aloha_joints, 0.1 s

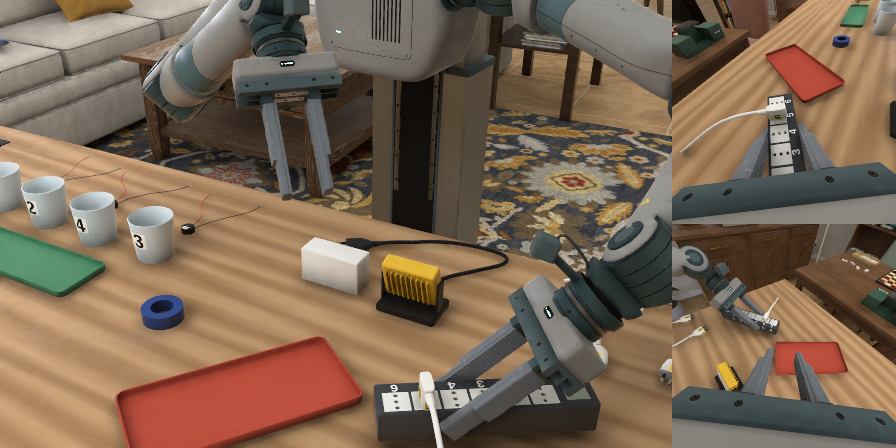R joints 66 -9 -54 91 -141 85 24, 650 271 220, 44 55 -71, 78 -63 0, 38. L joints 67 67 -81 68 -48 51 -71, 704 509 39, 47 -56 -68, -77 -64 0, 50. Torso joints 637. Camera 1270 784 605, -70 -53 -48, -60 80 -1
[1.168, 1.172, -1.405, 1.189, -0.840, 0.887, -1.247, 0.39, 1.150, -0.148, -0.949, 1.582, -2.453, 1.489, 0.422, 0.30, 0.637]

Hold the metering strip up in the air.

[1.251, 1.207, -1.404, 1.252, -0.896, 0.932, -1.146, 0.31, 1.150, -0.148, -0.949, 1.584, -2.453, 1.490, 0.422, 0.30, 0.637]
